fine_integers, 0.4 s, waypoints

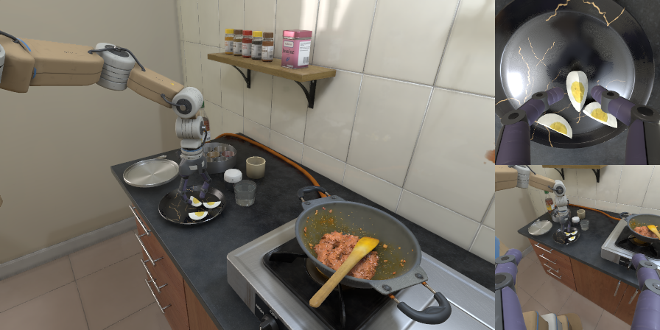R 280 -17 429, 15 93 -35, 97 -20 -13, 126, tips 0 -74 146, 0 74 147. L 280 598 32, 0 0 -100, 60 80 0, 31, tips 0 24 146, 0 -24 147. Camera 555 -141 557, -13 87 -47, 99 15 1
27964,-1734,42890,-16651,-12378,-10336,12610,0,-7437,14612,0,7361,14675,28014,59778,3153,-9939,-29765,27,3097,0,2398,14580,0,-2359,14657

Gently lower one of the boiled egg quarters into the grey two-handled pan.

27935,-1772,42898,-16639,-12377,-10351,12610,0,-7436,14613,0,7360,14675,27941,59741,1592,-9934,-29769,8,3076,0,2428,14585,0,-2346,14663
